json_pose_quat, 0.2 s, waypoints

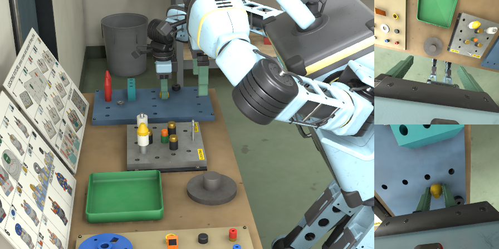R 463 -352 13, -1 0 -100, 0 -100 0, 29. L 401 163 281, 0 0 -100, 0 -100 0, 110. Base. Camera 541 1476 855, -7 -88 -46, -100 9 0
{"right": {"position": [0.463, -0.352, 0.013], "rotation": [0.001, 1.000, -0.002, -0.003], "gripper": 0.029}, "left": {"position": [0.401, 0.163, 0.281], "rotation": [0.000, 1.000, 0.001, 0.000], "gripper": 0.110}, "base": [0.000, 0.000, 0.000]}

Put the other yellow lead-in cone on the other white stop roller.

{"right": {"position": [0.463, -0.350, 0.017], "gripper": 0.000}}
